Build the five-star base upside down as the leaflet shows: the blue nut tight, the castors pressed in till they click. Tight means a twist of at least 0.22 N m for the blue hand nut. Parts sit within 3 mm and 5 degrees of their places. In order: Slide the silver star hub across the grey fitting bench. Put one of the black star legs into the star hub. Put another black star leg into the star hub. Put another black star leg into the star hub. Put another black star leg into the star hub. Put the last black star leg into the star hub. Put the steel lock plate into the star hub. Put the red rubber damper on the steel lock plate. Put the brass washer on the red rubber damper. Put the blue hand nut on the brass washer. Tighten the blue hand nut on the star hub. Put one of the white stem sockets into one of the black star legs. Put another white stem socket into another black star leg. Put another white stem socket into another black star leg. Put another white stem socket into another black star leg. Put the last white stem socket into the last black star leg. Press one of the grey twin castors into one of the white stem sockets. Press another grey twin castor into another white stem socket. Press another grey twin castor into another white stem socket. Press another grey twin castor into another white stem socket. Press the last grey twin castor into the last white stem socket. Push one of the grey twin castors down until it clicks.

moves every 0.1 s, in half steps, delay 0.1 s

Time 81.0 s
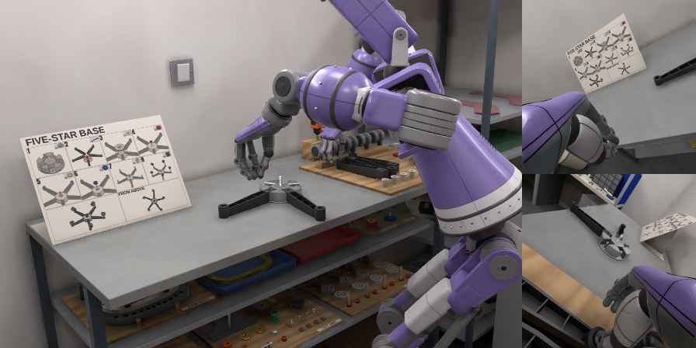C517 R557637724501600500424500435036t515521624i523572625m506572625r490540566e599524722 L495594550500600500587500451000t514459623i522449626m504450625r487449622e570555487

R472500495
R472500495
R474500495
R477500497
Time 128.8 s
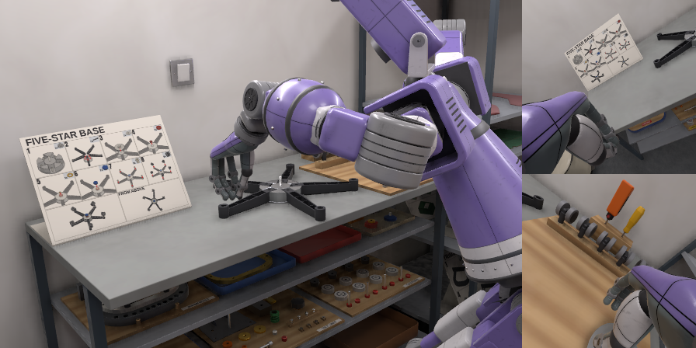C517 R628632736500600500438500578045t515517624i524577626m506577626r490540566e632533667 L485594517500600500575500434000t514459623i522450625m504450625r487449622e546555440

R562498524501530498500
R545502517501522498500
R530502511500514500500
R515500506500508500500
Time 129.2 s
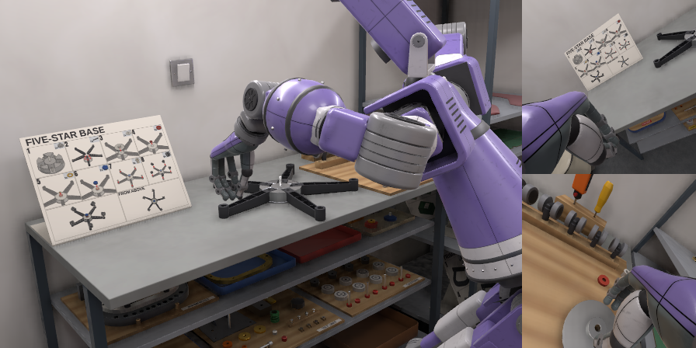C517 R640632740500600500455500589045t515517624i524577626m506577626r490540566e634535668 L485594517500600500575500434000t514459623i522450625m504450625r487449622e546555440

hold
hold
hold
hold
R496514498
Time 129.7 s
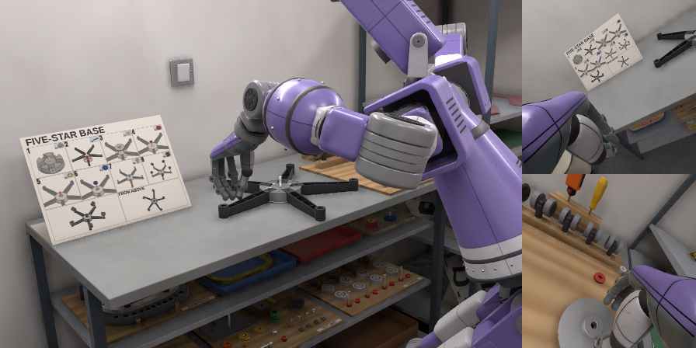C517 R641631740500600500457500590045t515517624i524577626m506577626r490540566e634536668 L485594517500600500575500434000t514459623i522450625m504450625r487449622e546555440

R494528498
R496538498
R498538499
R500532500
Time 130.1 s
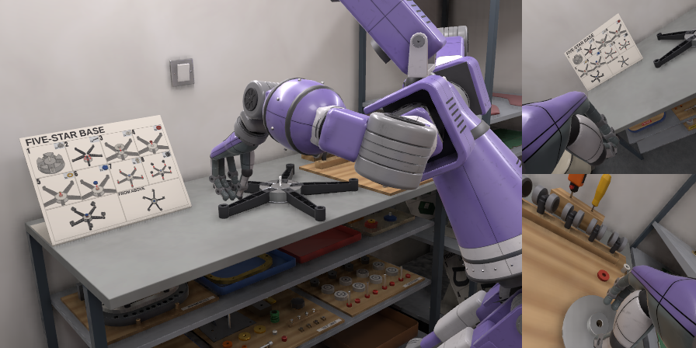C517 R640636740500600500457500590045t515517624i524577626m506577626r490540566e635539669 L485594517500600500575500434000t514459623i522450625m504450625r487449622e546555440

R499524502
hold
R500504500
hold
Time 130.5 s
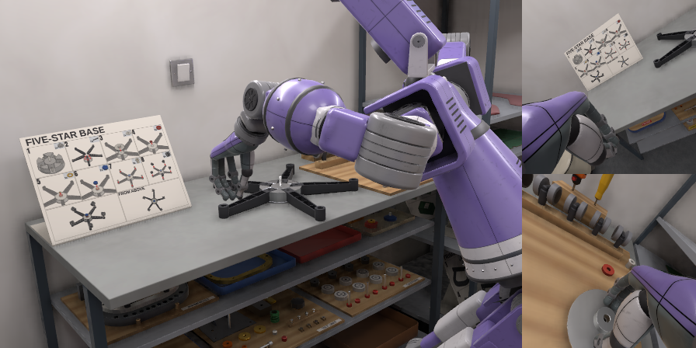C517 R640641740500600500457500590045t515517624i524577626m506577626r490540566e637542670 L485594517500600500575500434000t514459623i522450625m504450625r487449622e546555440

hold
Rt500505500i500494500m500494500
hold
Rt500505500i500494500m500494500
Rt500504500i500494500m500494500
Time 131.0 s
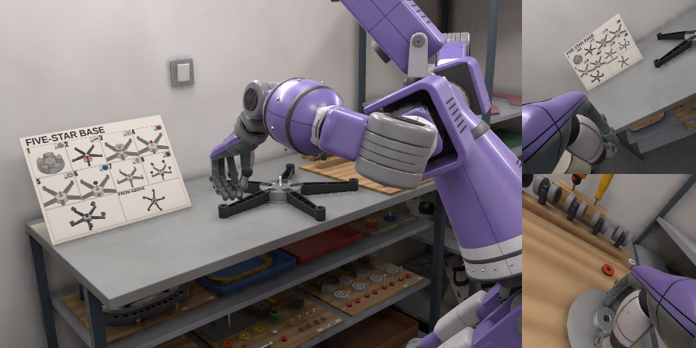C517 R640641740500600500457500590037t515520624i524572626m506572626r490540566e637542670 L485594517500600500575500434000t514459623i522450625m504450625r487449622e546555440

Rt500504500i500494500m500494500
Rt500504500i500499500m500499500
Rt501507498i499496498m500496498
Rt502523493i498488496m500489495r500500498
Rt504535486i498480494m499482492r500500497
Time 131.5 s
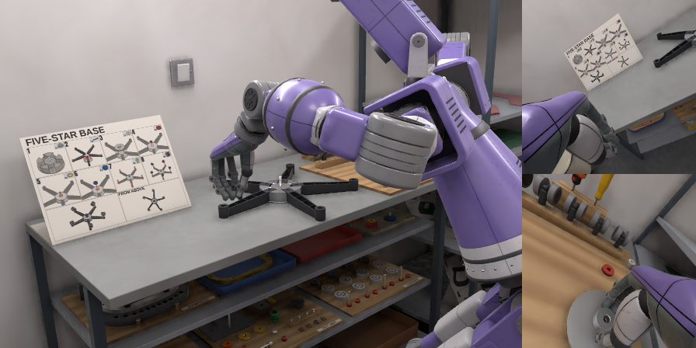C517 R640641740500600500457500590029t515524624i524568625m506568625r490541566e637542670 L485594517500600500575500434000t514459623i522450625m504450625r487449622e546555440

Rt504538484i498479493m499481491r500500497
R498492499i497479493m499481492r500500497
R498476499t505538484m500481492r500500497
R494456498500498500500i497479493
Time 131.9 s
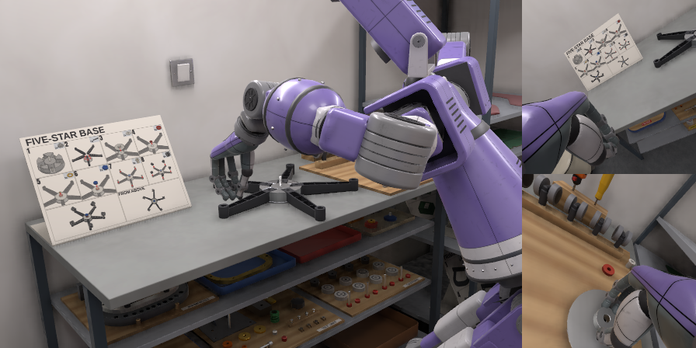C517 R640641740500600500457500590026t515526624i524567625m505567625r490541562e637542670 L485594517500600500575500434000t514459623i522450625m504450625r487449622e546555440

R485440494r500500497
R467434481500494500500
R442436469500490500500
R423452456500486500500r500501498
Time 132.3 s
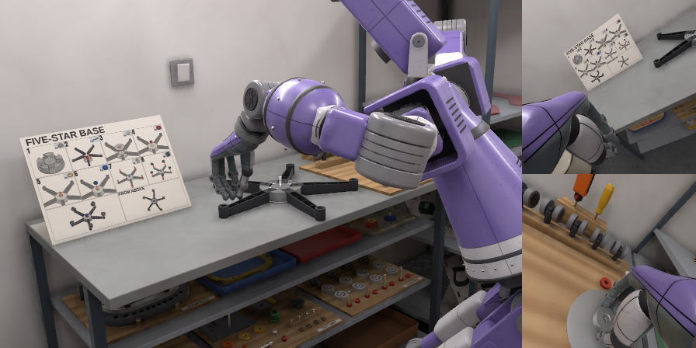C517 R635629737500600500454500589026t515525624i524567625m506567625r490541558e633533667 L485594517500600500575500434000t514459623i522450625m504450625r487449622e546555440

R408468450500484500500
R400482444498482499500
R400494444498482499500r500501499
R398498444500482500500
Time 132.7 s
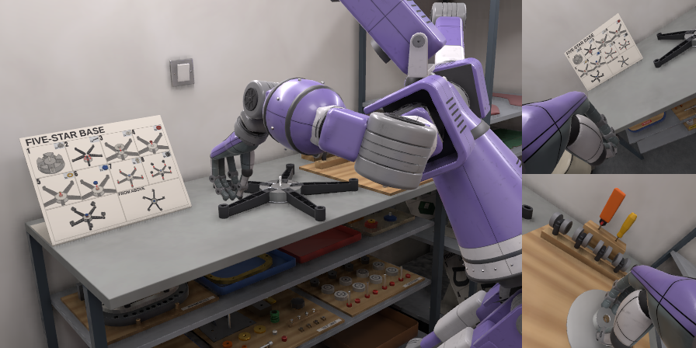C517 R616623727500600500444500583026t515525624i524567625m506566625r490542557e629521660 L485594517500600500575500434000t514459623i522450625m504450625r487449622e546555440

R400498444500482500500
R402498445499482502500
R400500444499482502500
R401500442497482501500
